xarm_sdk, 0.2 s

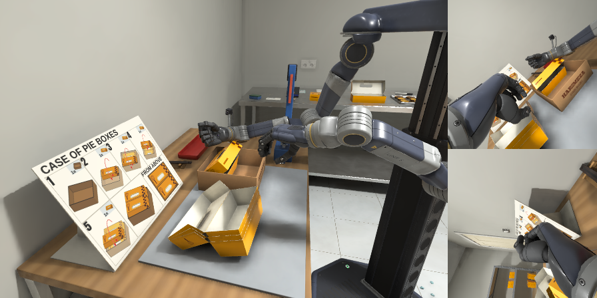R 603 -373 216, 50 71 49, 87 -44 -23, 0, tips 35 65 102, 20 42 64, 6 40 64, -10 37 59, -22 37 55. L 510 -82 204, 21 -43 -88, -36 80 -48, 22, tips 15 -28 124, 21 -65 125, 4 -65 125, -13 -66 122, -27 -68 109. Base. Camera 918 470 514, -39 -84 -39, -90 43 -2
right.set_servo_cartesian([603.0, -372.9, 216.2, -25.1, -56.9, -95.5])
right.set_gripper_position(0)
right.move_thumb(34.9, 65.1, 101.8)
right.move_index(20.3, 41.9, 63.7)
right.move_middle(5.6, 40.0, 63.8)
right.move_ring(-10.1, 37.4, 58.5)
right.move_little(-21.7, 37.4, 54.6)
left.set_servo_cartesian([510.0, -82.1, 203.9, -151.4, 0.8, -155.3])
left.set_gripper_position(195)
left.move_thumb(15.1, -28.4, 123.9)
left.move_index(20.8, -65.4, 125.3)
left.move_middle(4.5, -65.5, 124.9)
left.move_ring(-12.5, -65.7, 121.6)
left.move_little(-27.2, -67.7, 109.4)
base.move(0.0, 0.0, 0.0)

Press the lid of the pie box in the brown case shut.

right.set_servo_cartesian([604.3, -372.6, 216.2, -24.9, -56.8, -95.6])
right.move_thumb(35.2, 65.4, 101.7)
right.move_index(20.3, 41.8, 63.6)
right.move_middle(5.6, 40.0, 63.7)
right.move_ring(-10.2, 37.5, 58.5)
right.move_little(-21.6, 37.5, 54.9)
left.set_servo_cartesian([513.0, -62.8, 211.1, -150.1, 0.1, -156.4])
left.set_gripper_position(193)
left.move_index(20.5, -64.9, 125.4)
left.move_middle(4.5, -65.6, 125.0)
left.move_ring(-12.6, -66.0, 121.9)
left.move_little(-27.1, -67.8, 109.4)
base.move(0.1, 0.0, 0.0)
